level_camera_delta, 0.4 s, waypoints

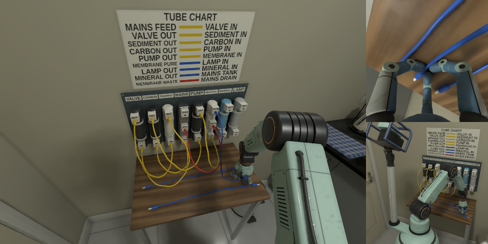R 344 743 455, 11 99 -2, -38 6 92, 12, tips 0 -14 133, 12 7 133, -12 8 134. Base. Head -8 36. Camera 1547, 0 59 81, 100 0 0

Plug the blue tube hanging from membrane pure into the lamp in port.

R500501500500500500497t500498499i493496499m499500498 E500500
